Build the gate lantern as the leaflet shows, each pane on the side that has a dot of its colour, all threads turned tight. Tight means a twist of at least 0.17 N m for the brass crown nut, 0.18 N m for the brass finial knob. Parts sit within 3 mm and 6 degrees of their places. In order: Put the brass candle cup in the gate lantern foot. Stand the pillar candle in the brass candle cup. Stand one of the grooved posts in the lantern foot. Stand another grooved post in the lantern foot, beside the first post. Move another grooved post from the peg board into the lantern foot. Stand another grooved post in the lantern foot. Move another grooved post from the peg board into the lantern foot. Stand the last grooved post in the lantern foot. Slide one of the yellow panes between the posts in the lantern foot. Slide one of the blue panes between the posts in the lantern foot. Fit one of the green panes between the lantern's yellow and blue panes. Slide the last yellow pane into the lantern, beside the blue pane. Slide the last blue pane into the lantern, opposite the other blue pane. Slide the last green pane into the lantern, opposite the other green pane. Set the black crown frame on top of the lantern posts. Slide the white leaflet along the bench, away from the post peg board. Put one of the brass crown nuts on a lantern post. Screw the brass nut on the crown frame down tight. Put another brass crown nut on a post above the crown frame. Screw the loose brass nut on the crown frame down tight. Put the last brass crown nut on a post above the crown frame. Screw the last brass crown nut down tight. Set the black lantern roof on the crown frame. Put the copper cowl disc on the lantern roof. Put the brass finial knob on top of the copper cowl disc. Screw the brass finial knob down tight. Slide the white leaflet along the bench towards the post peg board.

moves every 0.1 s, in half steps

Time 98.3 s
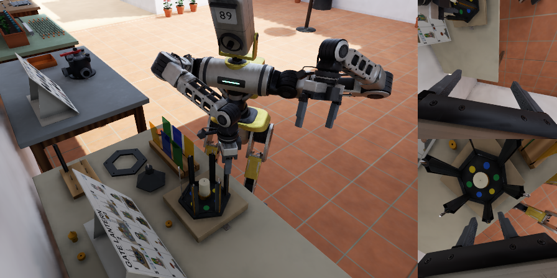C538 R511667427499600500487500599046e461594474 L575619417485592464590528533110e639607461

R457434512499496504500
R417460522499492508500
R389486527499490508500
R379502529498490511500
R375508529498490513500
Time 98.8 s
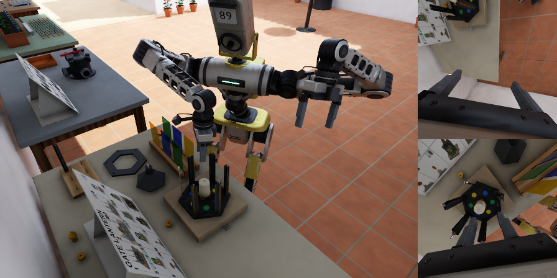C538 R486660433492600497479501598046e444587484 L575619417485592464590528533110e639608461

R373506530498490513500
R373506530498490511500
R374506532498490511500
R376508531498488513500e439500564
R375506529498488513500e443502566
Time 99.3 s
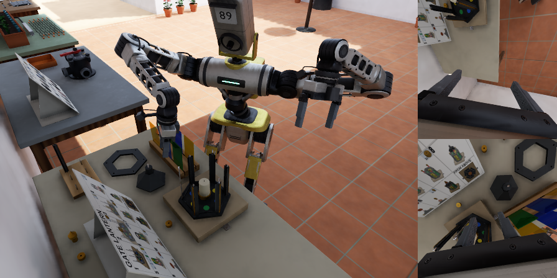C538 R452662441482598494469500595046e424586500 L575619417485592464590528533110e639608461

R375506529498490511500e435526567
R375506529496490511500e432542572
R375508529496490511500e436556573
R375506527496490511500e449548575
R375508527496490511500e459548573
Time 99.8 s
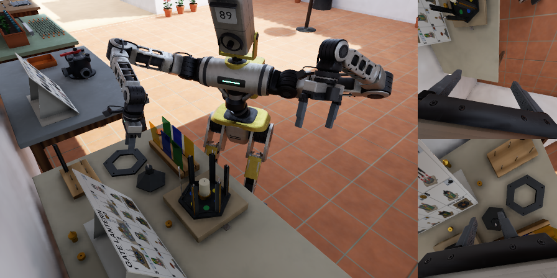C538 R418663449474596488460501592046e408597520 L575619417485592464590528533110e639607461

R375506529496488513500e466546571
R375506529496488513500
R375506527494490511500e480544565
R375506529494490511500e484546558
R375506529494490511500e490538555
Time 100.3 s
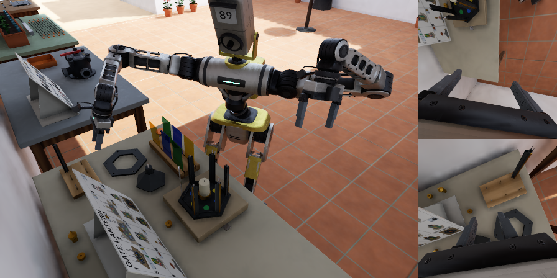C538 R384665457466592481450500587046e401609538 L575619417485592464590528533110e639607461

R377506527494490509500e496526542
R377506527494488509500
R375506527494488511500
R377504527494490511500
R387504525494490509500
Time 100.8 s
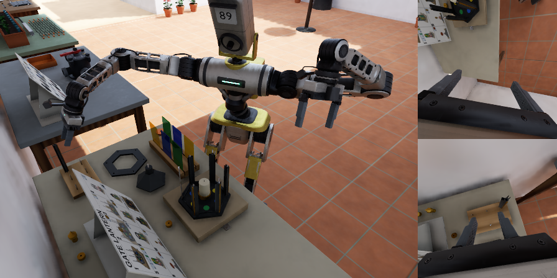C538 R350667464461588472442500582046e400615546 L575619417485592464590528533110e639608461

R402504520493490507500
R422502517495494507500
R445500510497496505500
R472498503
R492498499498498502500
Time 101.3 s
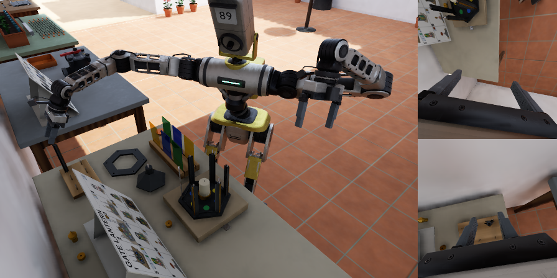C538 R335667468459585468438500579046e400617544 L575619417485592464590528533110e639608461

R500500498
hold
R500504500
R500522500e500500498
R500542498e499502494
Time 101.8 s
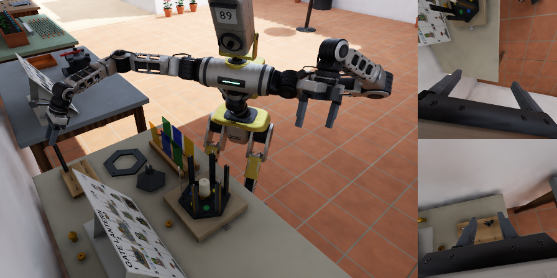C538 R335671468459585468438500578046e400617544 L575619417485592464590528533110e639607461

R502556498e499508494
R502560498
R502552498
R500540500
R500522500
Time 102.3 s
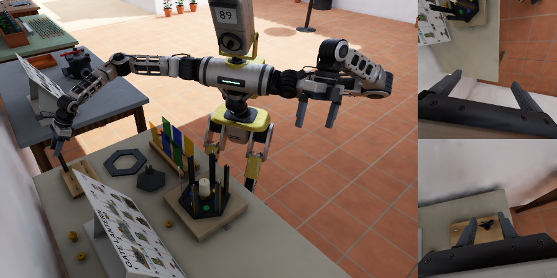C538 R335684467459585468438500578046e399620542 L575619417485592464590528533110e639607461

hold
hold
hold
hold
R500500500500502498460
R500500500500502498460
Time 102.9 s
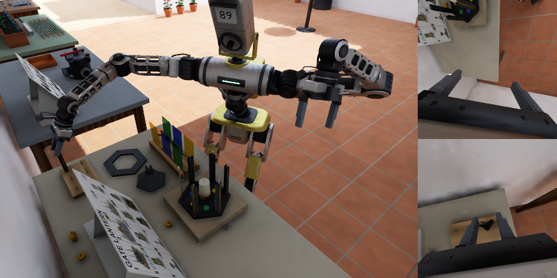C538 R335684467459585468438500579026e399620542 L575619417485592464590528533110e639607461

R500500500500500500462
hold
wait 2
R500476500
R502450500
R507428497500496500500
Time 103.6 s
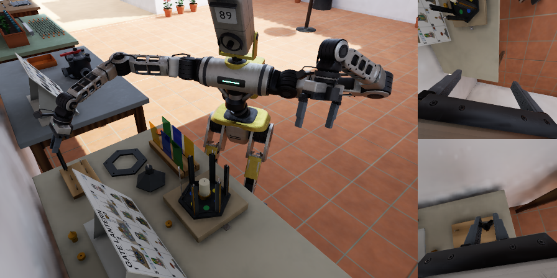C538 R335681467459585468438500579025e399619543 L575619417485592464590528533110e639607461

R517420493500490500500
R553426478500472500500
R591440463500452500500
R612454457500440500500
R618460454500436500500e503492516
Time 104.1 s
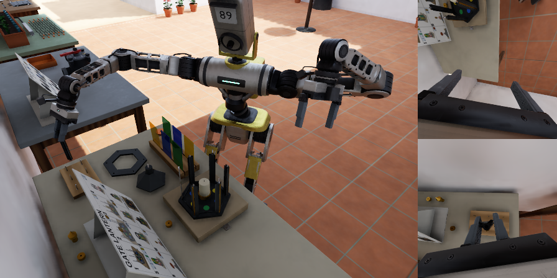C538 R352661460471585456417500555025e400617549 L575619417485592464590528533110e639607461

R621462453500434500500
R623462453500434498500
R622462455502436498500
R622462457502436500500
R624462457500434500500
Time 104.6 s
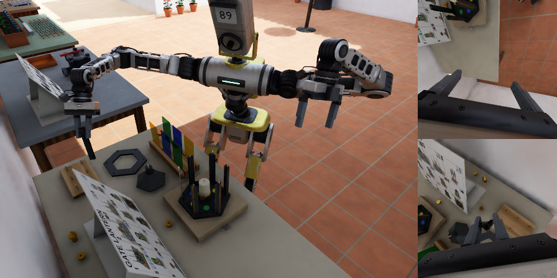C538 R381652450497585448400499505025e400614547 L575619417485592464590528533110e639607461

R623462459500434498500e503472459
R621462459500436498500e505468450
R621462461500436500500e507470442
R621462461500436500500e512470431
R619462462500436500500e517472426
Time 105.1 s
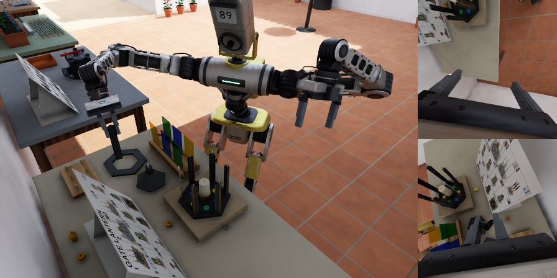C538 R418640438530586457419499442025e402606532 L575619417485592464590528533110e639607461

R617462464500436500500e523472416
R618460466500436498500e532472409
R616460466500436498500
R615462464500438500500
R615462464500438500500
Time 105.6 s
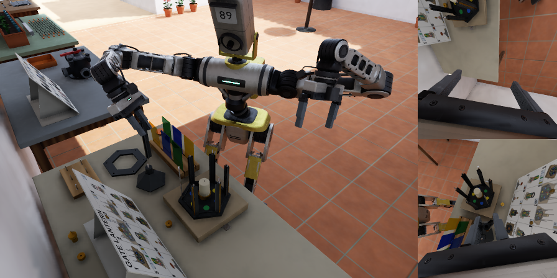C538 R449630429549586482466500406025e412599508 L575619417485592464590528533110e639607461

R612464467500438500500
R600478471500442500500
R585494476500452500500
R552518484500472500500
R521536494498488500500e508510488
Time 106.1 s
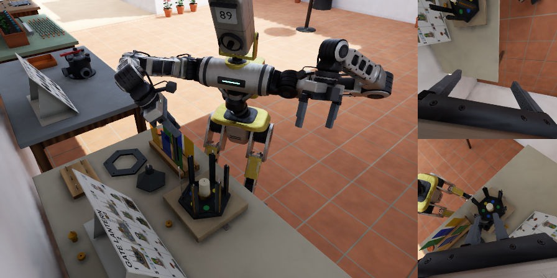C538 R473626422551586506511500401025e430598486 L575619417485592464590528533110e639607461

R502528500
R498510500
hold
hold
R498508500502502500500
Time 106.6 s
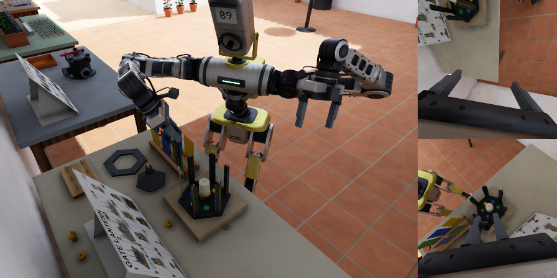C538 R474630421551586506513500401025e429599486 L575619417485592464590528533110e639607461

R498516500
R500518500
R500516500
R500514500
R500510500
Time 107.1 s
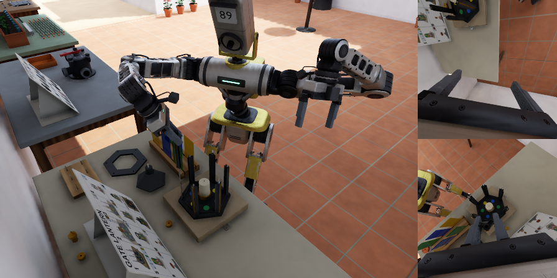C538 R474634422551586506512500401025e428601487 L575619417485592464590528533110e639607461

R500512500
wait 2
R500504500
R500496500
R500494502
hold
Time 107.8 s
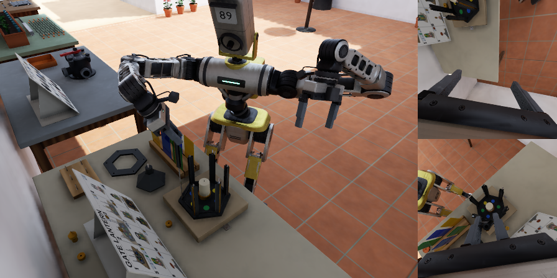C538 R474633422551586507512500401025e428601487 L575619417485592464590528533110e639607461

R500502502
R500508500
R498512500
R498510500
R500506500
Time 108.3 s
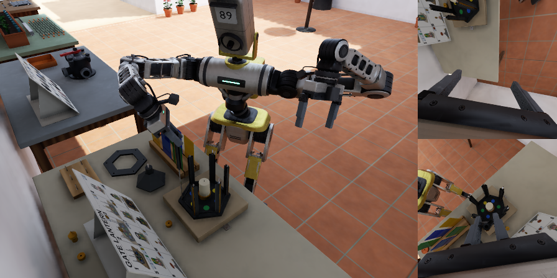C538 R474635422552585506512500401025e427602487 L575619417485592464590528533110e639607461

hold
hold
hold
R499502494504500501500
R500504490506500501500
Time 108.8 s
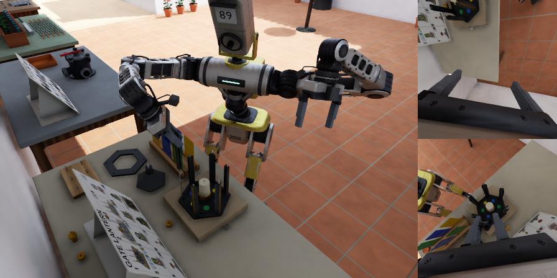C538 R474635421551585508512502401025e428602486 L575619417485592464590528533110e639607461

R501508492
R499512496
R500514498
R500512498
R500508498
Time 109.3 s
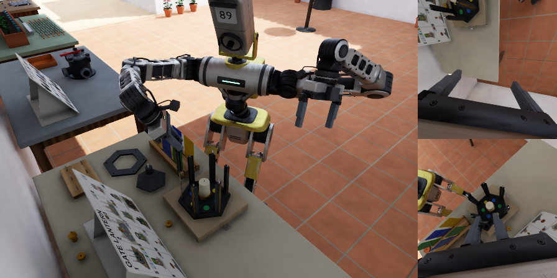C538 R474638421551585510512504401025e429603485 L575619417485592464590528533110e639607461

hold
hold
hold
R498510502496500501500
R499522504494500501500
R499538504
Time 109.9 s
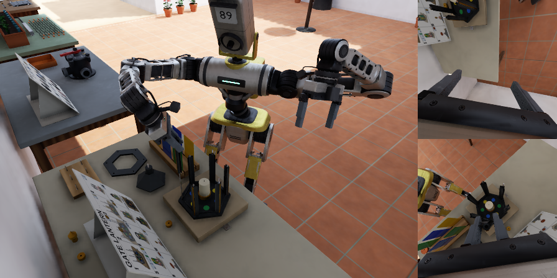C538 R474640421551586508512503401025e427604486 L575619417485592464590528533110e639607461

R498550502498500500500
R498568502e487524505
R498578502e488528502
R500584502500500500500e488536502
R500584502e492536499
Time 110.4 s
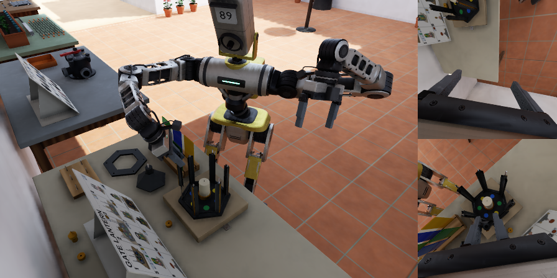C538 R474657422551586507512501401025e424612487 L575619417485592464590528533110e639607461

R500582502
R500572502500500500500
R498556502
R500540502
R500522502
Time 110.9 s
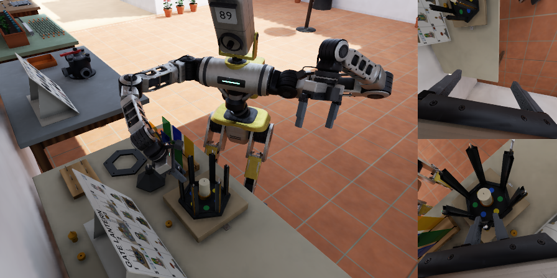C538 R474676422551586507512500401025e423620486 L575619417485592464590528533110e639607461

hold
hold
R500502502500500500517
hold
hold
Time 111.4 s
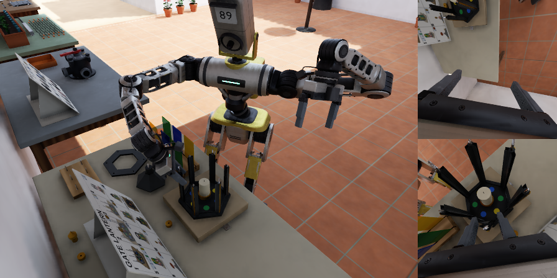C538 R474677422551585507512500401042e423621486 L575619417485592464590528533110e639607461

hold
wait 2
R500478498 L482510512502498500460
R500454500 L462520525504498497460
R498434500 L440532540506496497460
R495424505 L426540548507494497460
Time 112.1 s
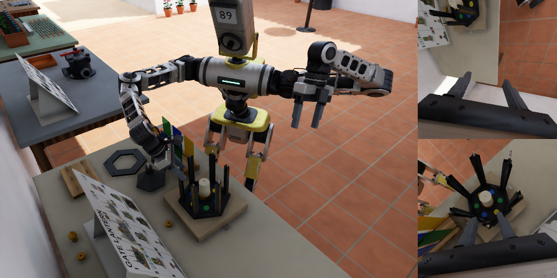C538 R474669422551586507512500401042e422617487 L567623422487593466590525535070e636604459

R479420520495506505500e478450535 L413546555510494498460e456442474
R461424542490514512500e457442563 L405550560512494498500e442432470
R441436564487520517500e443450590 L402552565512492498500e426428465
R431448576487522519500e441462607 L402552565512492498500e408430464
R425454579485524519500e448470613 L402552563512492498500e394434465
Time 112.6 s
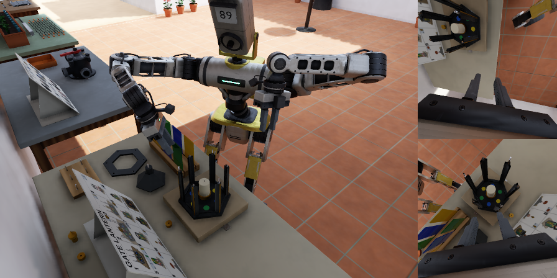C538 R462650435541591492499492400042e411604505 L542637438492596475588519544030e619586450

R425456579486524521500 L402552563512494498500e382444465
R424454581488524523500 L400552563510494498500e372454469
R424454581490524522500 L400552563512492498500e365466476
R422454582490524524500 L400552563512492500500e363478485
R422454582490524524500 L400552563512494500500e364492493
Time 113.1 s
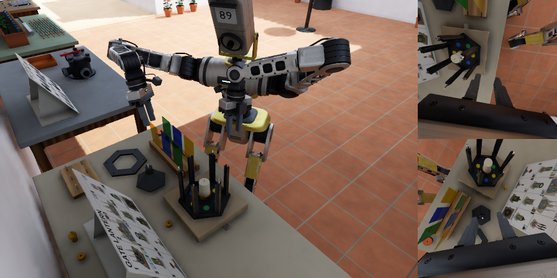C538 R444639454521594475482478404042e403602535 L519649453497599483585511551030e584575443

R422454582490524524500 L400550563512494500500e364504499
R424454581492524524500 L400550563510492500500e369516506
R428456574494522523500 L400552563510492500500e374526513
R437462567496520521500 L400552563512492500500e382534520
R451470552497516517500 L407546558510494500500
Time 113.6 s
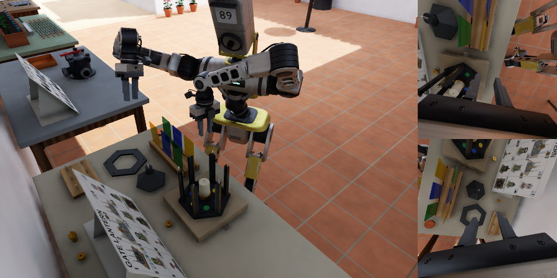C538 R424627475494593464468465412042e402609555 L493663470500600493582504558030e549579446

R464478537498512513500 L418540550508494501500
R481488520 L434532539508496501500
R493496507 L453522529506498501500
L474512515
hold
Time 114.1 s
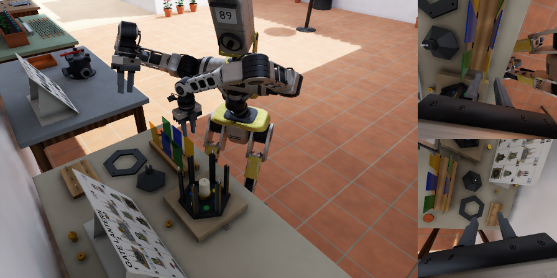C538 R418623482485592464465461415042e402612558 L475672481501600500579499561030e533587451

L498500498
L500500498500500502500
hold
L500500500
L498502500
